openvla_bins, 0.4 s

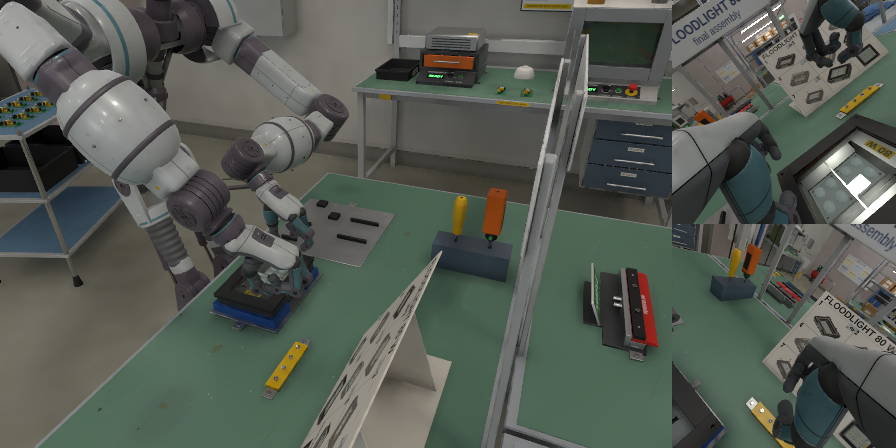R -110 142 943, 4 86 52, 99 4 -13, 4, tips 24 41 133, 27 76 135, 9 54 93. L -105 58 1187, 19 89 42, -81 -10 58, 32, tips 24 -22 137, 24 -95 139, 9 -54 93. Base. Camera 1550, -3 -86 -51

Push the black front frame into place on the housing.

128 128 128 128 128 128 8 128 128 128 128 128 128 128 128 128 130 134 131 128 128 128 70 128 128 128 128 128 128 128 128 128 128 128 128
